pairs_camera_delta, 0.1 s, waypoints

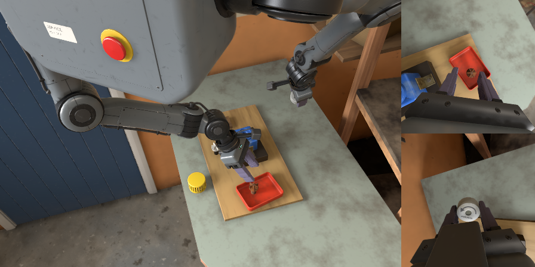R 334 -129 1195, 22 25 94, 27 91 -30, 50. L 154 114 1062, 55 67 50, -33 73 -60, 46. Base. Camera 998, -9 -66 -75

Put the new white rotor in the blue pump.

R: position x=+0 y=+0 z=+0 rotation rx=-0.4 ry=+0.2 rz=-0.1 grip=-11 | L: position x=-22 y=-27 z=+22 rotation rx=+0.0 ry=+0.5 rz=+0.5 | base forward=+0 left=+0 turn_left=+0.0
